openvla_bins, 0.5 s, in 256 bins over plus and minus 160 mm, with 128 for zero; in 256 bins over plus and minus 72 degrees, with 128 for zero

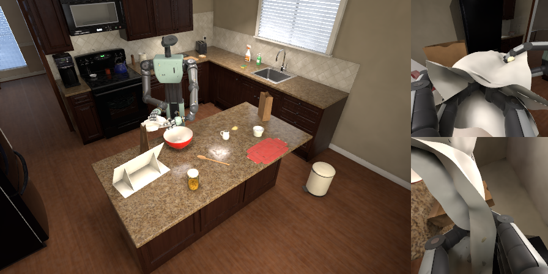R -481 -163 2183, -18 59 -79, -25 -80 -54, 1, tips 0 -19 142, 23 -5 144, 0 -1 147, -23 -4 145. L -356 -120 2130, -97 25 -7, -17 -43 89, 0, tips 0 8 143, 23 -78 145, 0 -3 146, -23 -78 145. Base. Camera 2303, 0 -81 -59

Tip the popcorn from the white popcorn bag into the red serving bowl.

128 128 128 128 128 128 0 128 128 128 128 128 128 128 128 128 128 128 128 128 128 128 128 128 128 0 128 128 128 128 128 128 128 128 128 128 128 128 128 128 128
